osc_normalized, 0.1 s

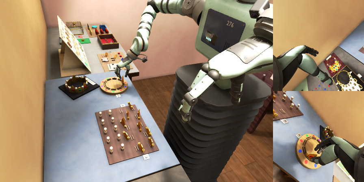R 346 -325 68, 0 -2 -100, 100 0 0, 21, tips 13 22 105, 20 56 106, 5 56 106. L 420 372 462, 0 0 -100, -100 0 0, 81, tips 13 10 103, 18 -89 104, 3 -90 105. Base. Camera 615 533 651, -31 -73 -61, -94 34 6

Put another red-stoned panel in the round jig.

[0.021, 0.096, 0.051, 0.006, 0.002, -0.021, 0.45, 0.000, 0.000, 0.000, 0.000, 0.000, 0.000, 0.000, 0.000, 0.000, 0.000, 0.000, 0.000, 0.000, 0.000, 0.000, -1.00, 0.000, 0.000, 0.000, 0.000, 0.000, 0.000, 0.000, 0.000, 0.000, 0.000, 0.000, 0.000]
